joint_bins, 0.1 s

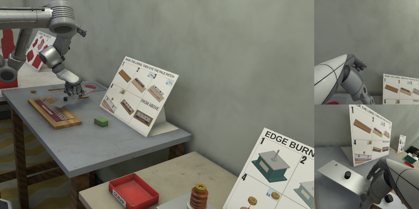R joints 94 31 -105 99 -120 81 -29, 593 -60 67, 15 15 -98, 64 -77 -2, 30, tips 14 16 125, 17 77 124, 7 49 67, -11 47 60. L joints 33 16 -11 133 19 -84 71, 639 112 346, 41 -73 -55, -91 -31 -26, 104, tips 9 10 133, 25 -112 135, 7 -113 135, -11 -113 131. Torso joints 771. Camera 199 -1450 558, 51 79 -34, 86 -51 9

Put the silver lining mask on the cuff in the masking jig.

127 127 130 127 133 135 137 38 128 128 128 128 128 128 128 128 128 128 128 128 128 128 128 128 128 128 128 255 128 128 128 128 128 128 128 128 128 128 128 128 128
